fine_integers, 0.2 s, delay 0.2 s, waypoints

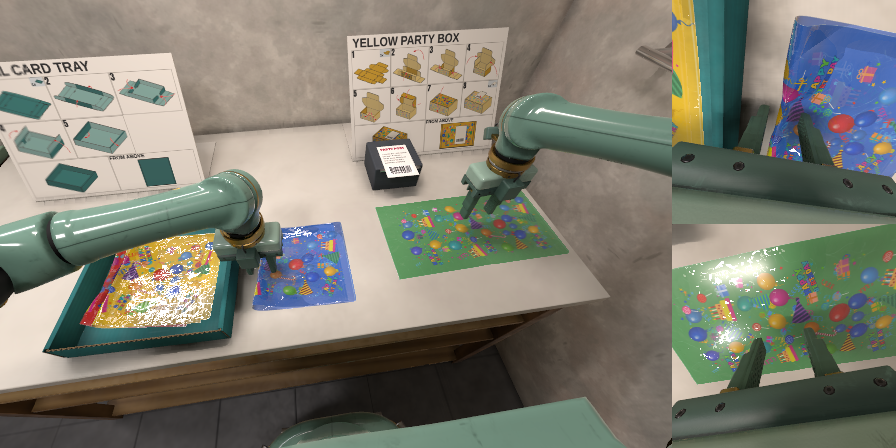R 497 -363 849, -1 -2 -100, 8 -100 2, 47. L 453 106 794, 0 0 -100, -3 -100 0, 36. Base. Head -8 53. Camera 170 -10 1293, 60 -8 -80, -14 -99 0
49686,-36316,84895,31226,1233,-144,4684,45317,10551,79353,-31386,480,3,3575,0,0,0,-1385,9242

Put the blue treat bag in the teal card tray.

49680,-36249,84965,31244,1063,-142,4684,45311,10567,79281,-31380,475,9,3370,0,-50,0,-1399,9243
